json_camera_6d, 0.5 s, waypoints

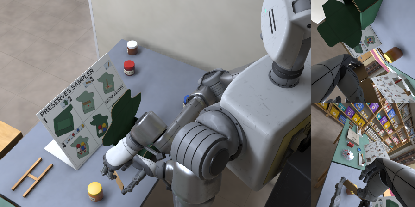R -123 225 1246, -10 50 86, -87 38 -33, 24, tips 15 30 134, 26 70 135, 7 71 135, -11 43 71. L -142 261 1318, -86 41 -28, 50 65 -57, 104, tips 8 17 128, 25 -120 131, 7 -117 133, -11 -119 129. Base. Camera 1354, 0 -66 -76
{"right": {"position": [-0.123, 0.225, 1.246], "rotation": [0.491, 0.776, -0.396, -0.865, 0.381, -0.325], "gripper": 0.024, "thumb": [0.015, 0.030, 0.134], "index": [0.026, 0.070, 0.135], "middle": [0.007, 0.071, 0.135], "ring": [-0.011, 0.043, 0.071]}, "left": {"position": [-0.142, 0.261, 1.318], "rotation": [0.049, 0.635, 0.771, 0.499, 0.653, -0.569], "gripper": 0.104, "thumb": [0.008, 0.017, 0.128], "index": [0.025, -0.120, 0.131], "middle": [0.007, -0.117, 0.133], "ring": [-0.011, -0.119, 0.129]}, "base": [0.000, 0.000, 0.000]}

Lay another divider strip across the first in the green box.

{"right": {"position": [-0.124, 0.225, 1.246], "rotation": [0.491, 0.776, -0.396, -0.865, 0.382, -0.325], "gripper": 0.024, "thumb": [0.015, 0.030, 0.134], "index": [0.026, 0.070, 0.135], "middle": [0.007, 0.071, 0.135], "ring": [-0.011, 0.043, 0.071]}, "left": {"position": [-0.139, 0.257, 1.318], "rotation": [0.035, 0.639, 0.769, 0.495, 0.657, -0.569], "gripper": 0.104, "thumb": [0.005, 0.007, 0.131], "index": [0.025, -0.110, 0.135], "middle": [0.007, -0.112, 0.134], "ring": [-0.011, -0.114, 0.130]}, "base": [0.000, 0.000, 0.000]}
